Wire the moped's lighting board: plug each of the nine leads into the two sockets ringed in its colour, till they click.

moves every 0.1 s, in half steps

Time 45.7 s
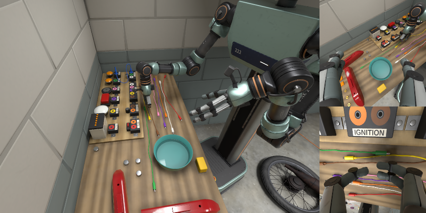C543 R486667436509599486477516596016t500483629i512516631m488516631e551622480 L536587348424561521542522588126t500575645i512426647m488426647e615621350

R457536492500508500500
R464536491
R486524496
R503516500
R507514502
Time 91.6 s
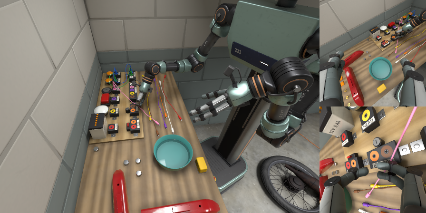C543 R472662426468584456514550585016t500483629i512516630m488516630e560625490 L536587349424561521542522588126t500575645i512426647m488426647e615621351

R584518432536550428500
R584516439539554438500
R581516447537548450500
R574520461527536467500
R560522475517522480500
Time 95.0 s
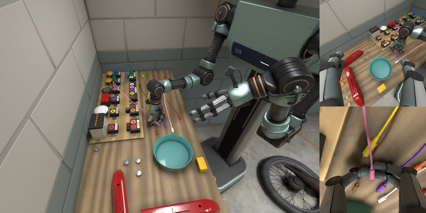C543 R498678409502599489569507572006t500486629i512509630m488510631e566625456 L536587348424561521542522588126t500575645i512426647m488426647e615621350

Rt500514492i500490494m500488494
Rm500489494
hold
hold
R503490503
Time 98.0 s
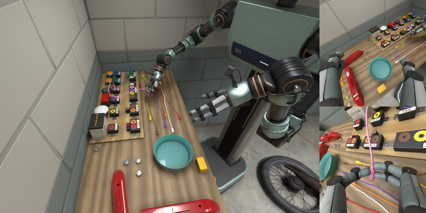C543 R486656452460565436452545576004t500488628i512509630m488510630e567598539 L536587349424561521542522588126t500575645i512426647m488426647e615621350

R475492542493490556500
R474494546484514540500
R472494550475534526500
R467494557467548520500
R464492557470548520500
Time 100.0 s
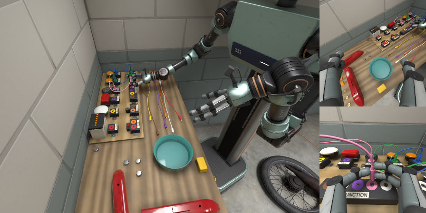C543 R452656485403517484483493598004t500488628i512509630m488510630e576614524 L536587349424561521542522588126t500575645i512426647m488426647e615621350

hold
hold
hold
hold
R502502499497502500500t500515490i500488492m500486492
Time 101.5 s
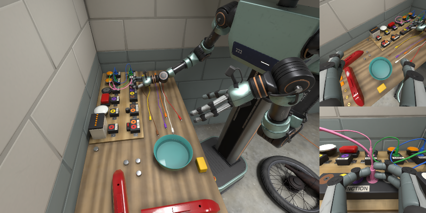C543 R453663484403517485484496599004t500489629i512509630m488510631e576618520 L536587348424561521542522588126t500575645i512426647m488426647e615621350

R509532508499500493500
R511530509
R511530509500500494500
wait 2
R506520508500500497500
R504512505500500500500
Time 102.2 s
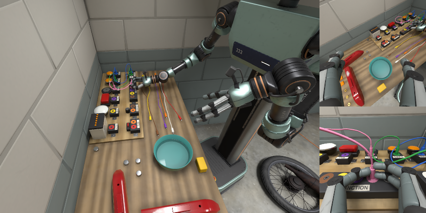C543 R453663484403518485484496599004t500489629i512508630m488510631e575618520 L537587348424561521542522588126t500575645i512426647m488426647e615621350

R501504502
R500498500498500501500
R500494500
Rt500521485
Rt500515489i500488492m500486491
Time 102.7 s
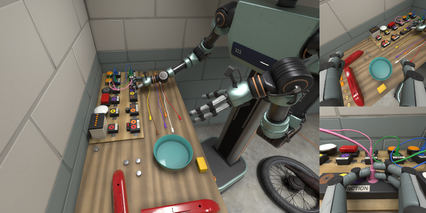C543 R452663484403518485484497599003t500489629i512508630m488510631e576618520 L536587349424561521542522588126t500575645i512426647m488426647e615621350

Rt500504497i500499498m500497497
Rt500495500i500507500m500505499
Rt500494501i500508501m500506500
Rt500494501i500508501m500506500
Ri500504501
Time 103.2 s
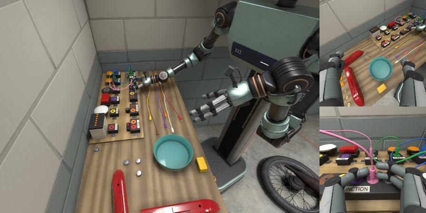C543 R452662484403518485484497599015t500483629i512515630m488515630e576617520 L536587349424561521542522588126t500575645i512426647m488426647e615621350

Rt500499500i500501500m500501500
R506496500
R514496501t500501500
R527496504
R549498508
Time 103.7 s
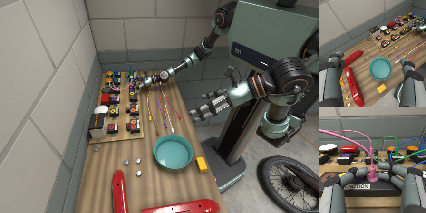C543 R455662485403518485484497599017t500483629i512517631m488516630e578617522 L536587349424561521542522588126t500575645i512426647m488426647e615621350

R569500510503496497500
R583504514515478493500
R584506515530458485500
R573510514543442479500
R555508509549436477500
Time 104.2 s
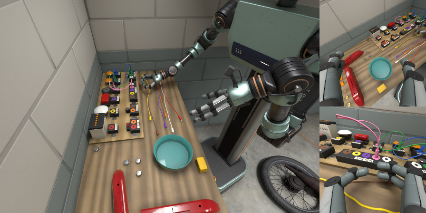C543 R474664488411531466459482590017t500483629i512517631m488516630e583601540 L536587349424561521542522588126t500575645i512426647m488426647e615621350

R545508506553432476500
R539506503555436475500
R535504501553442473500
R533502496553444470500
R529504494548454470500
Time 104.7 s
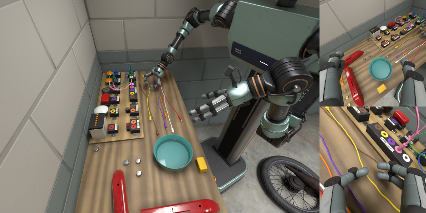C543 R484667488449570450415466540016t500483629i512517631m488516630e558568550 L536587349424561521542522588126t500575645i512426647m488426647e615621350

R525502495542464475500
R523496499540474476500
R525494505543478479500
R534494506545474482500
R544498502548468485500
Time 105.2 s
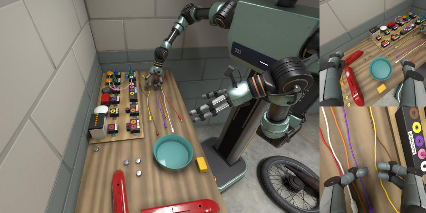C543 R491668489477593472403477504016t500483629i512517631m488516630e552567548 L536587349424561521542522588126t500575645i512426647m488426647e615621350

R547496500548464485500
R549488495547460484500
R533474493537466487500
R511460488525476492500
R492458488515488496500
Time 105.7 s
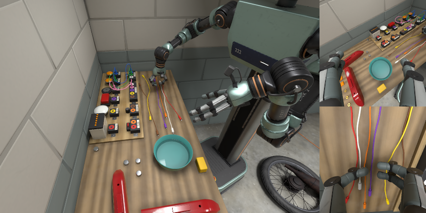C543 R499664488491600500405491470016t500483629i512517631m488516630e559589543 L536587349424561521542522588126t500575645i512426647m488426647e615621350

R488468489
R492482494
hold
hold
hold
hold
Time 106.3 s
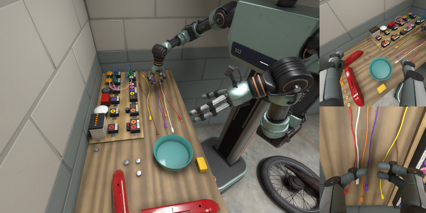C543 R497660486492600503405493468016t500483629i512517631m488516630e558592540 L536587349424561521542522588126t500575645i512426647m488426647e615621350

hold
hold
R504498499
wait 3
B502503494
B506509479
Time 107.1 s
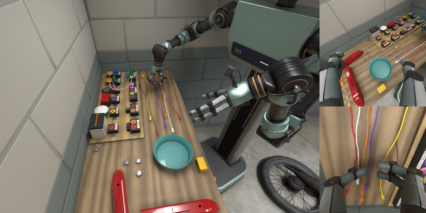C543 R498660487492600503405493469016t500483629i512517631m488516630e558592540 L535587349424561522542522588126t500575645i512426647m488426647e614621350

B511516460
B514520448
R500496494 B515521447
B513518456
B508511474
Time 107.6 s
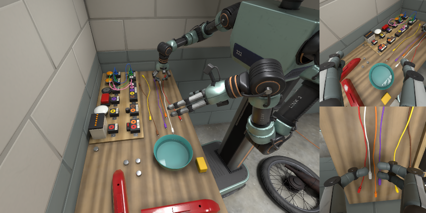C543 R506660495493600504401493484016t500483629i512517631m488516630e575592539 L521587353428561534556522580126t500575645i512426647m488426647e599621343

hold
hold
hold
hold
hold
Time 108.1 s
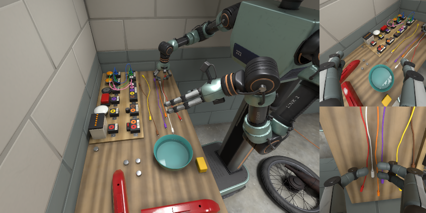C543 R507660497493600504401493486016t500483629i512517631m488516630e576592539 L520587355429561534557522579126t500575645i512426647m488426647e598621342

hold
hold
hold
hold
hold
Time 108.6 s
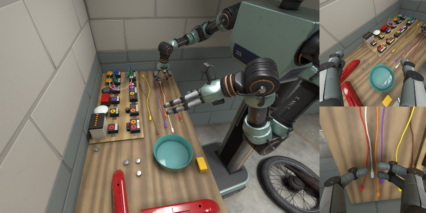C543 R507660497493600504401493486016t500483629i512517631m488516630e576592539 L520587355429561535557522579126t500575645i512426647m488426647e598621342

R501486507503500500500
R499480517504500499500
R494494545507500499500
R491518570509500498500
R492544567502500499500
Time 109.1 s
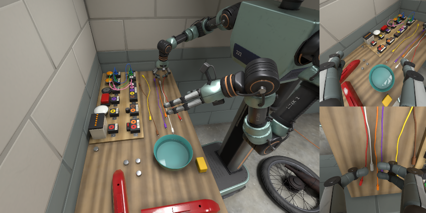C543 R505660505494599509401495485016t500483629i512517631m488516630e574584543 L520587354429561535557522579126t500575645i512426647m488426647e598621342

R495560546494500502500
R499554524493500504500
R504534507494500502500
R504514499
hold
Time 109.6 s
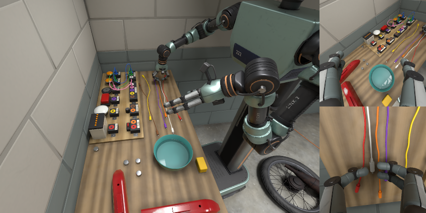C543 R504671512493600504401493486016t500483629i512517631m488516630e577588542 L520587355429561535557522579126t500575645i512426647m488426647e598621342

R502498499
hold
R502498499
R502506499
R500518497
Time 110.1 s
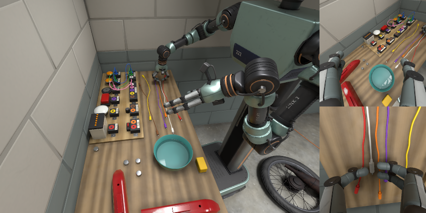C543 R504672512493600504401493486016t500483629i512517631m488516630e577589541 L520587355429561535557522579126t500575645i512426647m488426647e598621342

R502526496501500502500
R503526497
R504522499
R503514500
R502506499
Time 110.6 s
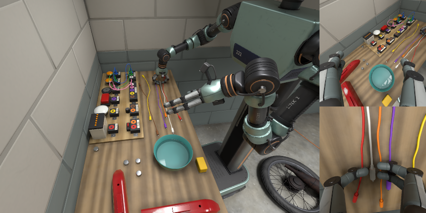C543 R504678511492600505401493486017t500483629i512517630m488516630e580596537 L520587355429561535557522579126t500575645i512426647m488426647e598621342

hold
Rt500500501
Rt500503501i500496500m500496500
Rt500504501
Ri500495500m500495500
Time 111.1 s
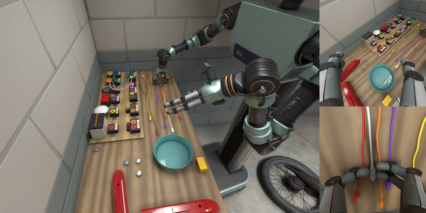C543 R504678511492600505401493486012t500485629i512514630m488513630e580597536 L520587354429561535557522579126t500575645i512426647m488426647e598621342

Rt500499500i500495500m500495500
Rt500497500m500495500
Ri500496500m500500501
Ri500496501m500501500
Ri500496501m500502500
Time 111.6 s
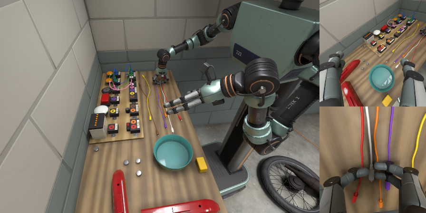C543 R504678511492600505401493485010t500483629i512510630m488510631e580597536 L520587354429561535557522579126t500575645i512426647m488426647e598621342

Ri500499501
Rt500506498i500497498m500495498
R506504500t500504501i500500501m500497500
Rt500506501i500500501m500495500
Rt500502500i500498500m500498499
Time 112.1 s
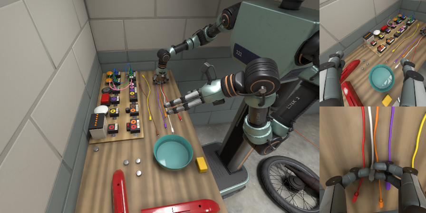C543 R504678511492600505401493486006t500487629i512510630m488509631e580597536 L520587354429561535557522579126t500575645i512426647m488426647e598621342

Rt500508496i500493497m500493496
Rt500512492i500489494m500489493
Rt500513492i500488494
Rm500489494
Rt500513492
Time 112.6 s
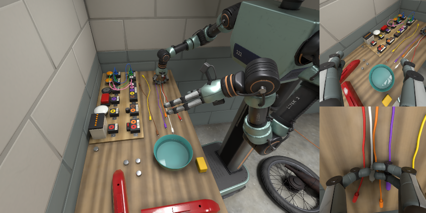C543 R504678511492600505401493486004t500487629i512507629m488509630e580597536 L520587354429561535557522579126t500575645i512426647m488426647e598621342

Rm500488494
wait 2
R503492500
R507480499
R519462494
R532448488
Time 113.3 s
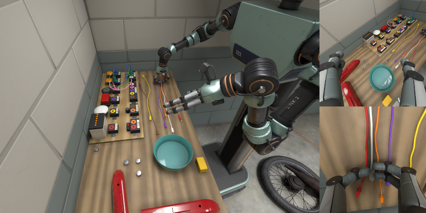C543 R506673511492600505401493486004t500487629i512507629m488509631e579592540 L520587355429561535557522579126t500575645i512426647m488426647e598621342

R541450486
R541464483
R527482488
hold
R504498499
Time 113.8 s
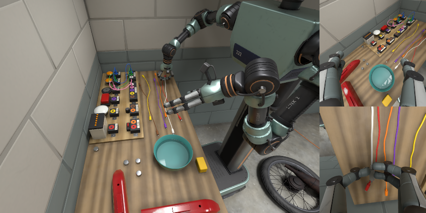C543 R512667508492600505401493486004t500487629i512507629m488509631e574572547 L520587354429561535557522579126t500575645i512426647m488426647e598621342

R503498500
R502496499
R492492499498500501500
R476488499497502505500
R450490503488514513500
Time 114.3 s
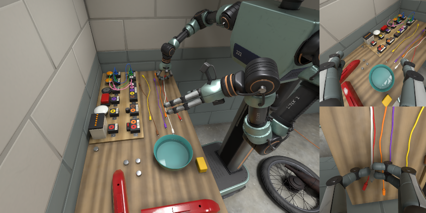C543 R509666508490599503401490487004t500487629i512507629m488509631e573572547 L520587355429561535557522579126t500575645i512426647m488426647e598621342

R430496507477526522500
R421500512465534530500
R425500514458538533500
R431498514454538539500
R442498512456534540500
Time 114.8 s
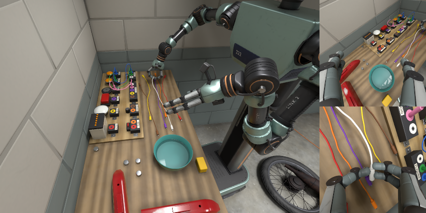C543 R488666511460589478409465525004t500487629i512507629m488509631e571566548 L520587355429561535557522579126t500575645i512426647m488426647e598621342

R455494515458532541500
R465492517460536542500
R463488515457544545500
R455486515449554548500
R445480513445562552500
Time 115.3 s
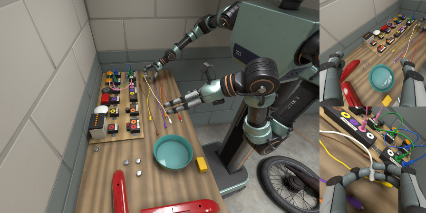C543 R476663515420554473446456571004t500487629i512507629m488509631e582580546 L520587355429561535557522579126t500575645i512426647m488426647e598621342

R444476508445562549500
R441474505449562548500
R438472501454562547500
R438474498461560544500
R439480496472552535500
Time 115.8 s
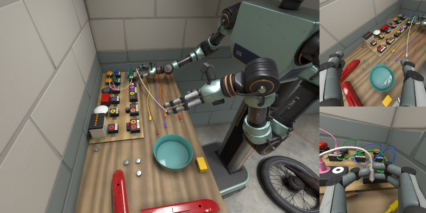C543 R459656517401511509507482598004t500487629i512507629m488509631e588611525 L520587354429561535557522579126t500575645i512426647m488426647e598621342

R444486495480542522500
R449492499485530513500
R462498501491518505500
R474500504496508501500
R488500502
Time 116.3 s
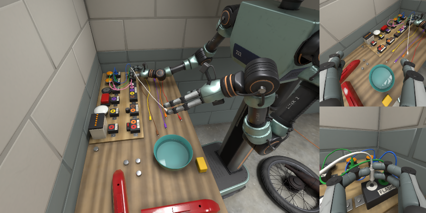C543 R448655518404505528527492596004t500487629i512507629m488509631e577620509 L520587354429561535557522579126t500575645i512426647m488426647e598621342

hold
R502498499
hold
hold
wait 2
R503498500498500501500
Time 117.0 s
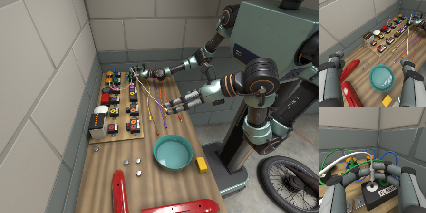C543 R448656518404505527527492596004t500487629i512507629m488509631e577620509 L520587355429561535557522579126t500575645i512426647m488426647e598621342

R503502500493500504500t500519486i500485491m500483489
R504506502488502505500t500521484i500483489m500482488
R504510502490502503500t500522484m500481488
R503512500494500502500
R502512499i500483489
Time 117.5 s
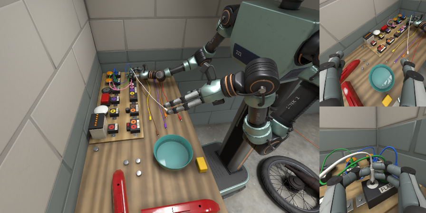C543 R448658518404504528528500596003t500488629i512507630m488509631e576620507 L520587354429561535557522579126t500575645i512426647m488426647e598621342

R503514500t500522483i500482488m500480487
R503514500
R503514500
R506518500499500498500
R507522502
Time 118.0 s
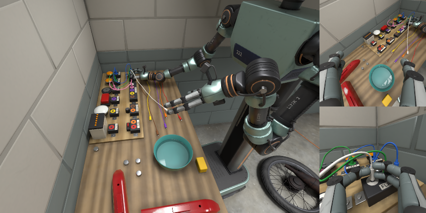C543 R448661518404504527527500596003t500488630i512507630m488509631e574621505 L520587354429561535557522579126t500575645i512426647m488426647e598621342

R510526502499500496500
R510530502499500493500
R511528504499502493500
R514534504498500491500
hold
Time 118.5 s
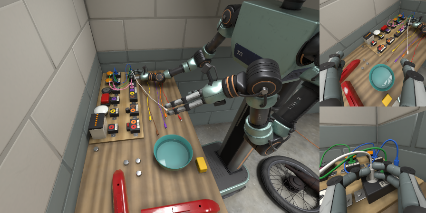C543 R448662518404505528528500596003t500487630i512507630m488509632e574621504 L521587354429561535557522579126t500575645i512426647m488426647e598621342

R512534505
hold
hold
R508524504499500496500
R505514503499500498500
R503504503498500501500
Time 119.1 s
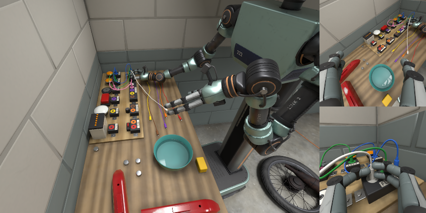C543 R448662518404505528528500596003t500487630i512507630m488509632e574621505 L520587354429561535557522579126t500575645i512426647m488426647e598621342

R501496502500500503500
R501494502
R501492502t500523482i500482488
Rt500517488i500488492m500485490
Rt500505496i500500497m500498496
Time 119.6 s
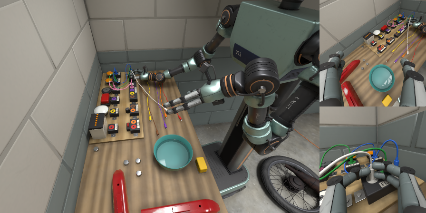C543 R448662518404505528528500596003t500487630i512507630m488509632e575621505 L520587354429561535557522579126t500575645i512426647m488426647e598621342

Rt500497499i500508500m500506499
Rt500495500i500510500m500508499
Rt500495500i500510501m500508500
Rt500496500i500505501m500504500
Rt500499500i500501500
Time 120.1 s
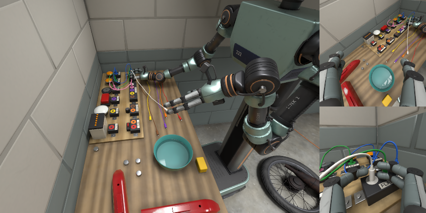C543 R448661519404504528528500596017t500482629i512517631m488517630e574621505 L520587355429561535557522579126t500575645i512426647m488426647e598621342

R504498499m500499500
R513498497i500499500
R525496495498498501500
R545492491494492502500
R561488488485486504500
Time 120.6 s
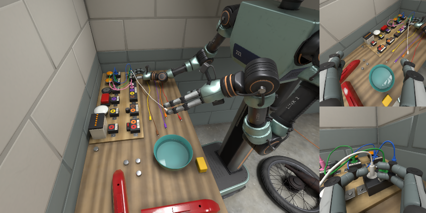C543 R454661517403504524524503597016t500483629i512516630m488516630e579621508 L520587354429561535557522579126t500575645i512426647m488426647e598621342

R572490483467476502500
R576494478452466496500
R570498472450462487500
R561502469458464478500
R554504465463464471500
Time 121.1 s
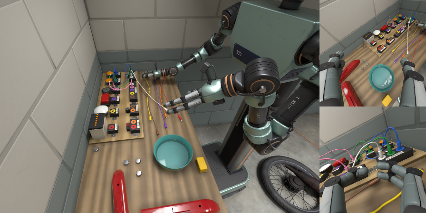C543 R471661510402518492500539592016t500483629i512516630m488516630e594610526 L520587355429561535557522579126t500575645i512426647m488426647e598621342

R553508458472464466500
R556512445483462459500
R556512434495460454500
R551510428511462457500
R543508427520462462500
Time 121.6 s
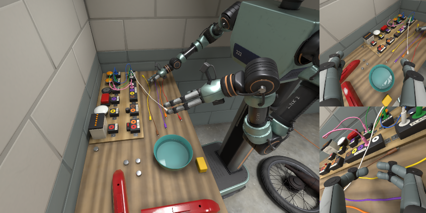C543 R485666494422550461486547587016t500483629i512516630m488516630e593594540 L520587355429561535557522579126t500575645i512426647m488426647e598621342

R535504431520468465500
R531502434516478463500
R529502436508496457500
R528502437503516451500
R525502437502536446500
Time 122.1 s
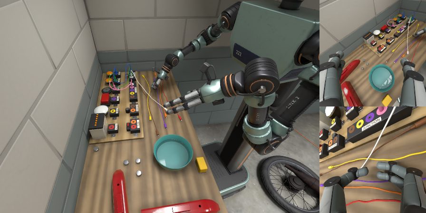C543 R492668477449577463499543590016t500483629i512516630m488516630e588596538 L520587355429561535557522579126t500575645i512426647m488426647e598621342

R525502437503546445500
R525500431506546448500
R527500427511542451500
R532500423514544451500
R538500418514548451500
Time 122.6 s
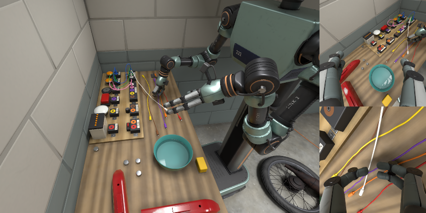C543 R499669460477596484551526582016t500483629i512516630m488516630e585622506 L520587354429561534557522579126t500575645i512426647m488426647e598621342

R544496413515550453500
R548496415515550459500
R552498425510540468500
R549504443506526479500
R537510463502512487500
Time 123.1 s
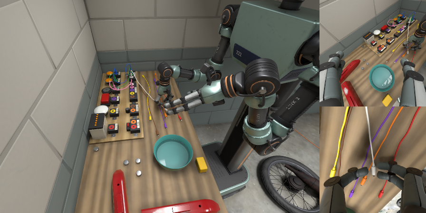C543 R511669441502600496580501560016t500483629i512516630m488516630e583630469 L520587354429561535557522579126t500575645i512426647m488426647e598621342

R523514481500506494500
R510510494
R504504499
hold
hold
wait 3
